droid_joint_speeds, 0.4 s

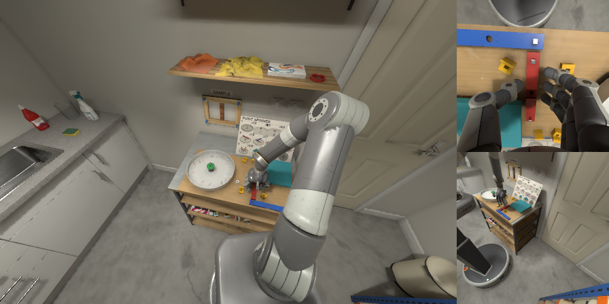R joints 33 43 28 124 -57 28 -43, 482 -60 912, 0 0 -100, 32 95 0, 37, tips 0 -31 176, 30 29 178, 0 29 178, -30 29 178. Torso joints 892. Base. Camera 19 150 1760, 67 -6 -74, -9 -100 0

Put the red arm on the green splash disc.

[-0.11, 0.16, -0.14, -0.05, -0.18, -0.14, 0.23, 0.75, 0.000, 0.000, 0.000, 0.000, 0.000, 0.000, 0.000, 0.000, 0.000, 0.000, 0.000, 0.000, -0.002, 0.000, 0.000, 0.000]
